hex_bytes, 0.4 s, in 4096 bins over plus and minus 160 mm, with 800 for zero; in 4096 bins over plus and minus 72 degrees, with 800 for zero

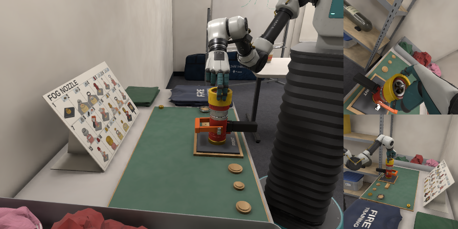R 164 269 763, -1 100 -1, -11 -2 -99, 71, tips 15 6 125, 23 92 127, 5 92 125, -10 43 56, -22 42 51. Base. Camera 490, -1 42 91, 100 2 0

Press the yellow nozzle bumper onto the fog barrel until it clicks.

7FA7FC8308008008006A4800800800800800800800800800800800800800800800800800800
